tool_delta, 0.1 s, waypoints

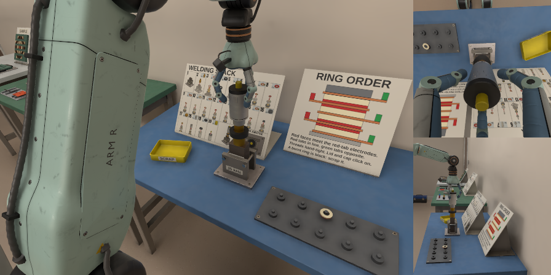R 65 277 587, 0 100 0, -41 0 91, 63, tips 0 -39 147, 34 20 146, -34 20 146. Base. Camera 559, -5 57 82, 100 8 0

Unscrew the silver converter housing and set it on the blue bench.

R499500501500500553501t500500500i499500500m499500500 B499500500
